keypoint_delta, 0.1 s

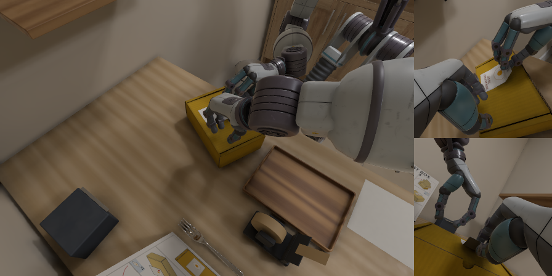R 77 495 464, -69 61 -38, -56 -79 -25, 0, tips 21 48 153, 30 64 154, 6 66 154. L 49 485 340, -5 100 0, 61 3 -79, 31, tips 21 -32 153, 30 -83 154, 6 -84 155. Base. Camera 1381, 0 84 55, 100 0 0

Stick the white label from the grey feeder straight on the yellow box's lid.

R500500500t500506498i500494498m500497499 L481500537497500503503500496t500500500i500501500 B500500500
